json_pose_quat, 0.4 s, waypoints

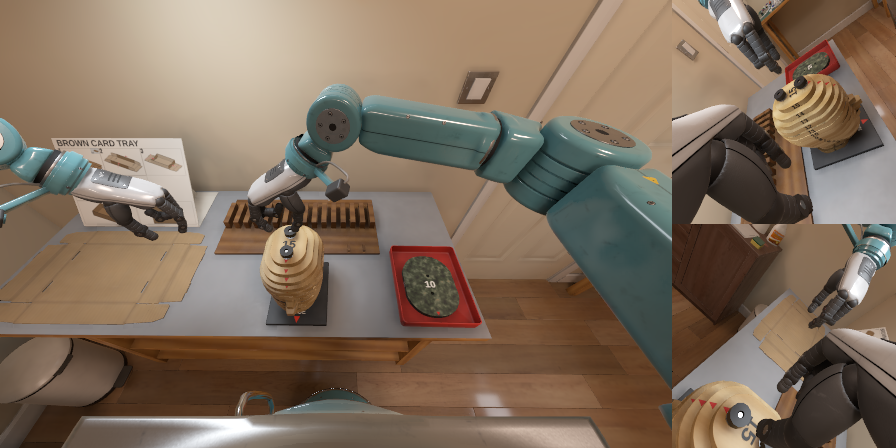R 401 104 303, 0 0 -100, -1 100 0, 20, tips 15 22 124, 15 71 125, 6 43 74. L 399 324 293, 0 0 -100, -34 94 0, 21, tips 15 -22 124, 15 -72 126, 6 -44 74. Base. Head 0 49. Camera 126 0 623, 66 0 -75, 0 -100 0
{"right": {"position": [0.401, 0.104, 0.303], "rotation": [0.002, 0.005, -1.000, 0.000], "gripper": 0.020, "thumb": [0.015, 0.022, 0.124], "index": [0.015, 0.071, 0.125], "middle": [0.006, 0.043, 0.074]}, "left": {"position": [0.399, 0.324, 0.293], "rotation": [0.001, 0.173, -0.985, 0.001], "gripper": 0.021, "thumb": [0.015, -0.022, 0.124], "index": [0.015, -0.072, 0.126], "middle": [0.006, -0.044, 0.074]}, "base": [0.000, 0.000, 0.000], "head": [0.000, 0.850]}

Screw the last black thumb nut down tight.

{"right": {"position": [0.401, 0.104, 0.305], "rotation": [-0.001, 0.088, -0.996, -0.001], "thumb": [0.015, 0.023, 0.124]}, "left": {"position": [0.398, 0.324, 0.294], "thumb": [0.016, -0.022, 0.124], "middle": [0.006, -0.044, 0.075]}, "base": [0.000, 0.001, 0.000]}
